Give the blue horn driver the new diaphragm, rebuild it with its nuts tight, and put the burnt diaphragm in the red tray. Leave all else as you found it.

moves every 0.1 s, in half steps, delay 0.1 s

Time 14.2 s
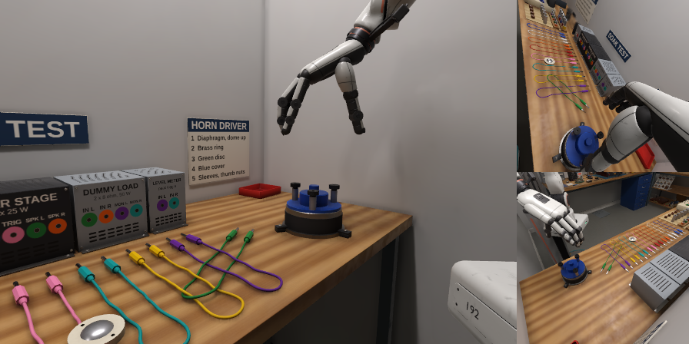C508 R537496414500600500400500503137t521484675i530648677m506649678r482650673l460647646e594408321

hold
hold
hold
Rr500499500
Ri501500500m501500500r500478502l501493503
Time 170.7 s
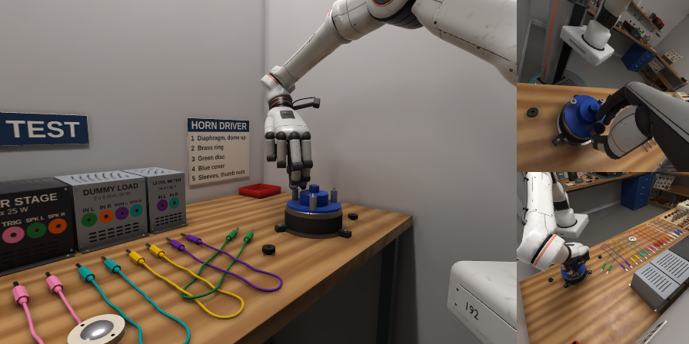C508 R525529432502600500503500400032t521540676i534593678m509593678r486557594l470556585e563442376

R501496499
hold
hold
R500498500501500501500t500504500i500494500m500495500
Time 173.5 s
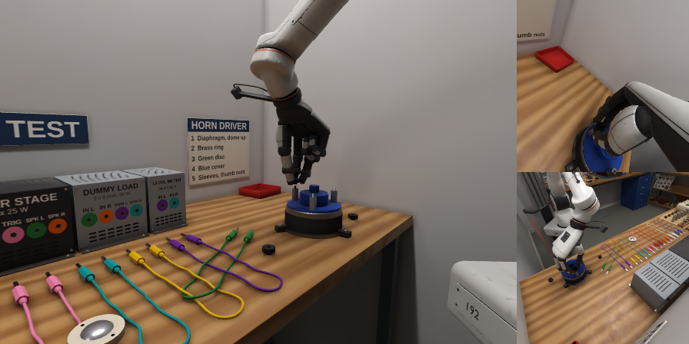C508 R524527432500600500558500581017t522547676i533585678m509585678r486561579l468559572e572414337

R501490499
hold
hold
R500496500
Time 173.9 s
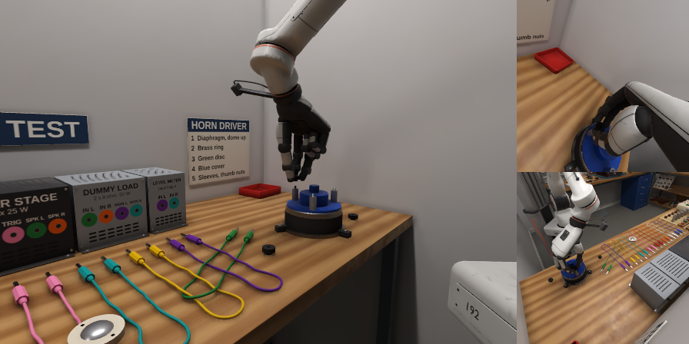C508 R524525432500600500559500581017t521547676i534585678m509585678r486561579l468559572e573414337

R498484504
R494472511t500506499i499498500
R481472535t500505499m500496499
R466484560m500497499
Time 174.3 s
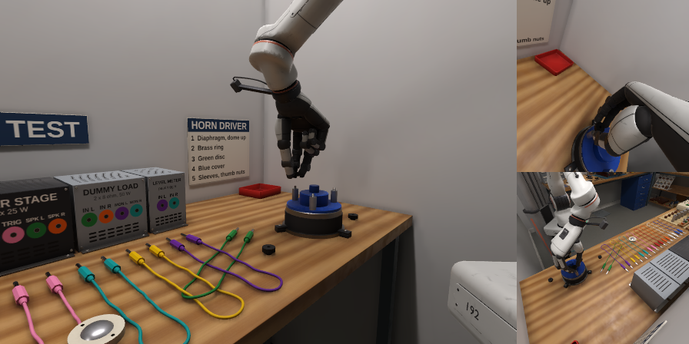C508 R524522434500600500559500581018t521547676i534586678m509585678r486561579l468559572e573414337

R454506579
R450526584t500507498m500496498
R454552577i499497499
R466574560t500508498m500495498
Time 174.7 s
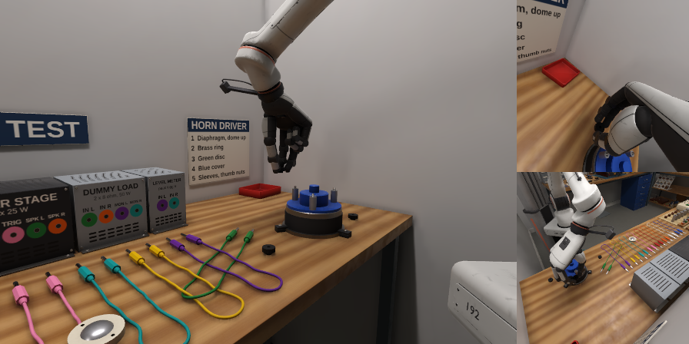C508 R514523449500600499559501581018t521547676i534586678m509585678r486561579l468559572e563421349

R478590540
R487594521
R496580507t500507498
R500566500
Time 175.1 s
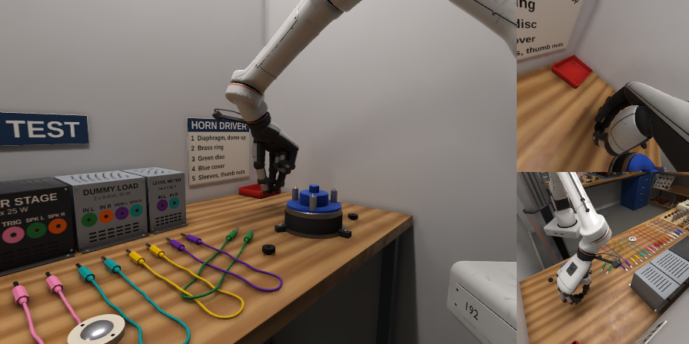C508 R509541459501600498559501581018t521547676i533586678m509585678r486561579l468559572e554433360

R500546497
R500530497
R501512499
Rt500504499i500498499m500497499
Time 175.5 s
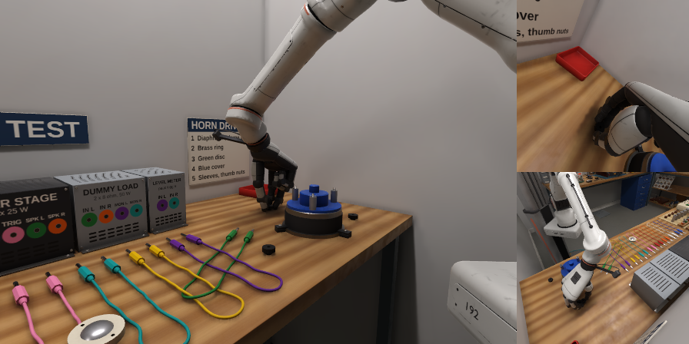C508 R508553460500600499559500581018t521547676i533586678m509585678r486561579l468559572e552437363

Ri500499500
Rt500506499
Rt500505499i500499500
R500498497t500502500m500499500
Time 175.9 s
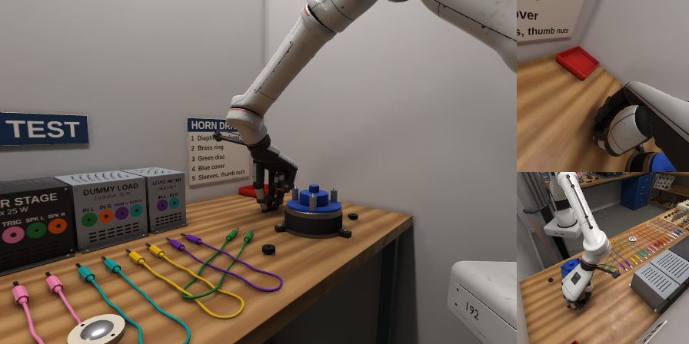C508 R509553460500600500559500581018t521546676i534585678m509585678r486561579l468559572e552437363

Rt500499500i500501500m500501500
R501496499t500499500i500502500m500501500
R501496499t500498500i500502500m500502500
R501494499t500498500i500503500m500503500
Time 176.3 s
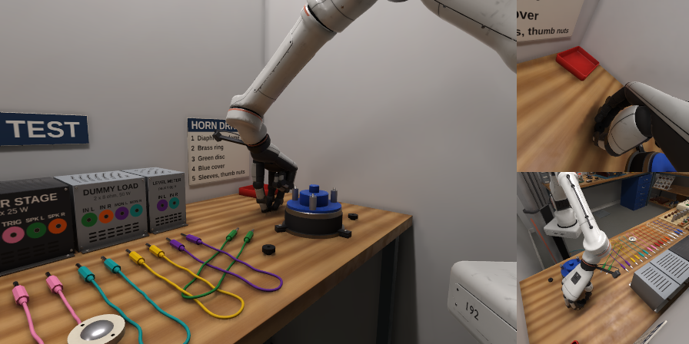C508 R508553460500600500559500581021t521545676i534586678m509586678r486561579l468559572e552437363

R500490497t500498500
R500472497i500503500m500503500r500499502l500499502
R503452497500498500500r500497509l501497508
R504422493500496500500t500499500i500502500m500502500r500499507l501498505
